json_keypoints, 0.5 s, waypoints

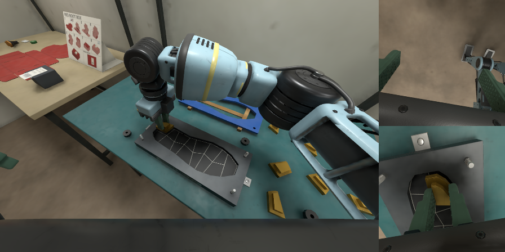R 486 89 57, -1 -1 -100, 88 -48 0, 20. L 317 452 127, -1 0 -100, 0 -100 0, 110. Base. Head 0 52. Camera 210 0 389, 62 0 -78, 0 -100 0
{"right": {"points": [487.2, 90.2, 177.3, 468.7, 98.7, 57.3, 503.9, 79.3, 57.2]}, "left": {"points": [317.6, 451.2, 246.6, 316.9, 386.7, 126.4, 316.5, 516.7, 126.9]}, "base": [0.0, 0.0, 0.000], "head": [0.000, 0.900]}

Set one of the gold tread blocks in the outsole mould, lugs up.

{"right": {"points": [487.9, 90.2, 166.5, 474.1, 96.1, 46.5, 499.6, 82.0, 46.5]}, "left": {"points": [317.5, 451.1, 246.7, 316.8, 386.6, 126.4, 316.4, 516.6, 126.9]}}
